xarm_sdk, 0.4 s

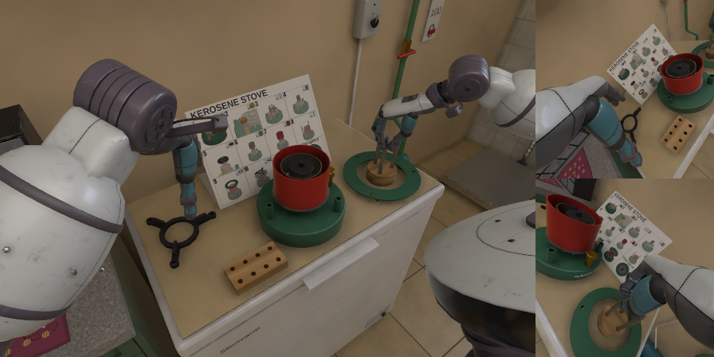R 660 -332 165, 7 5 -100, 86 50 8, 0, tips 22 49 153, 34 68 155, 9 70 155. L 613 240 325, 0 0 -100, -94 34 0, 118, tips 21 12 152, 34 -127 155, 9 -127 155. Camera 143 308 720, 68 -33 -66, -48 -88 -5
right.set_servo_cartesian([660.5, -331.8, 164.7, 175.2, -0.3, 120.3])
right.set_gripper_position(0)
right.move_thumb(21.8, 49.1, 153.0)
right.move_index(33.6, 67.8, 154.7)
right.move_middle(9.2, 70.4, 154.6)
left.set_servo_cartesian([613.4, 239.5, 324.7, 179.9, 0.2, -110.0])
left.set_gripper_position(846)
left.move_thumb(21.5, 11.7, 152.5)
left.move_index(33.7, -127.1, 154.6)
left.move_middle(8.8, -127.2, 154.8)

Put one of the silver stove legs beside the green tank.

right.set_servo_cartesian([647.7, -294.0, 223.5, 175.1, -0.3, 119.9])
right.move_thumb(21.9, 56.7, 150.8)
right.move_index(32.7, 64.2, 153.5)
right.move_middle(9.0, 65.9, 152.3)
left.set_servo_cartesian([613.4, 239.6, 324.7, 179.9, 0.2, -110.0])
left.set_gripper_position(845)
left.move_thumb(21.6, 11.4, 151.9)
left.move_index(33.8, -127.6, 154.6)
left.move_middle(8.7, -126.9, 154.6)
